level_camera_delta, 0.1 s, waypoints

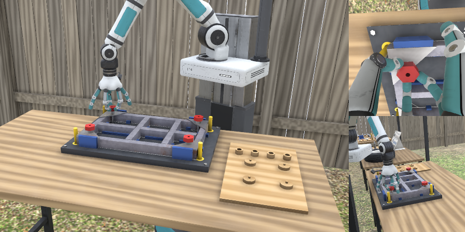R -276 522 1481, 0 100 0, 34 0 -94, 32, tips 0 -23 145, 89 -29 145, 15 20 146, -14 19 145, -89 -29 145. Base. Camera 597, 1 35 94, 100 -2 0

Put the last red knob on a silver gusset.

R500500502500576500486t501529481i500500500m484475482r514479485l500500500 B500500500
